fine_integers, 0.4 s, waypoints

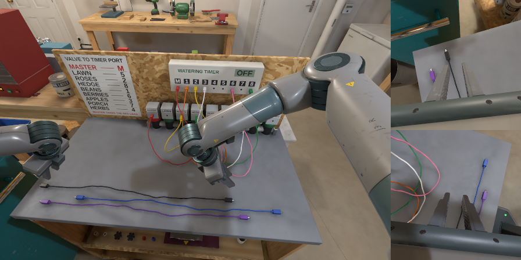R 475 -90 102, 9 -50 -86, -98 -18 -1, 30. L 466 577 90, 7 49 -87, 99 -15 0, 30. Base. Head 4 44. Camera 137 9 670, 71 5 -70, 7 -100 0
47461,-9036,10220,21066,-17670,5749,2953,46636,57716,9031,-20840,-17916,-5530,3043,0,0,0,695,7692

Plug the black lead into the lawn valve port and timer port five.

44204,-8886,6151,19248,-19348,5168,2953,44969,63170,6026,-19323,-19191,-5118,3043,-4,4,1,684,7688
